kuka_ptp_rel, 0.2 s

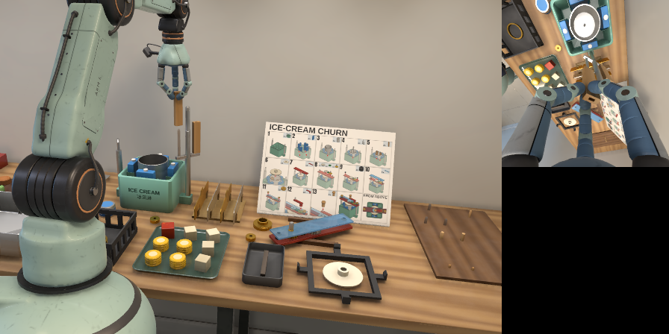R joints 16 19 72 2 79 40, 511 -141 370, 2 -2 -100, 55 -83 2, 7, tips 0 -9 145, 11 7 145, -11 6 146. Torso joints 261. Base. Camera -745 -293 679, 92 -6 -39, -4 -100 5

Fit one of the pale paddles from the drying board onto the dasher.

PTP_REL {A1 0.17, A2 0.54, A3 -0.17, A4 0.30, A5 0.06, A6 0.26}
GRIP(0.0)
